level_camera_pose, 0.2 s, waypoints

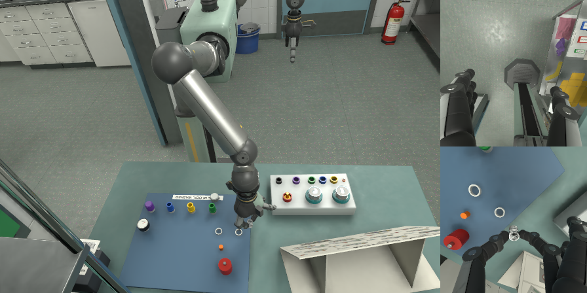R -7 865 499, 0 100 1, 74 -1 67, 15, tips 0 -17 145, 23 92 137, 0 16 147, -23 93 137. L 255 710 1288, 0 100 0, -14 0 -99, 126, tips 0 76 145, 23 -74 147, 0 -74 147, -23 -74 147. Base. Camera 945, -9 71 70, 99 12 0
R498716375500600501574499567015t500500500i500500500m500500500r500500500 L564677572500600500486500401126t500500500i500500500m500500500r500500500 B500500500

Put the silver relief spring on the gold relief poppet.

R520706390500600501532499595001t500503499m500496498r500504496 L564678572500600500486500401126
